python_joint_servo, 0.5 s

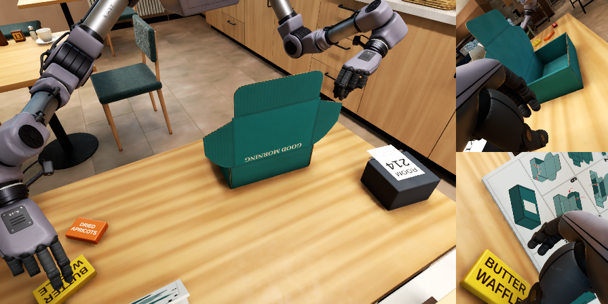R joints 23 54 58 70 -53 -48, 518 -706 76, 15 -18 -97, 97 22 10, 78, tips 15 0 125, 25 93 126, 5 93 125, -11 40 66, -27 38 59. L joints 30 7 95 66 -106 -59, 533 141 133, 2 -31 -95, -5 95 -31, 26, tips 15 -26 125, 22 -67 125, 5 -67 126, -11 -40 66, -27 -38 59. Torso joints 438. Base. Camera 933 -577 567, -62 43 -66, 60 80 -4
right.servo_j([0.396, 0.948, 1.018, 1.219, -0.922, -0.842])
right.gripper.move(0.078)
right.move_thumb(0.015, 0.000, 0.125)
right.move_index(0.025, 0.093, 0.126)
right.move_middle(0.005, 0.093, 0.125)
right.move_ring(-0.011, 0.040, 0.066)
right.move_little(-0.027, 0.038, 0.059)
left.servo_j([0.524, 0.130, 1.650, 1.154, -1.854, -1.026])
left.gripper.move(0.026)
left.move_thumb(0.015, -0.026, 0.125)
left.move_index(0.022, -0.067, 0.125)
left.move_middle(0.005, -0.067, 0.126)
left.move_ring(-0.011, -0.040, 0.066)
left.move_little(-0.027, -0.038, 0.059)
torso.move(0.438)
base.move(0.000, 0.000, 0.000)

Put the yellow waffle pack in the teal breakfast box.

right.servo_j([0.498, 0.882, 0.875, 1.135, -0.945, -0.920])
right.gripper.move(0.071)
right.move_thumb(0.015, 0.003, 0.125)
right.move_index(0.025, 0.091, 0.125)
right.move_middle(0.005, 0.091, 0.125)
left.move_thumb(0.015, -0.027, 0.125)
base.move(0.000, 0.000, -0.001)
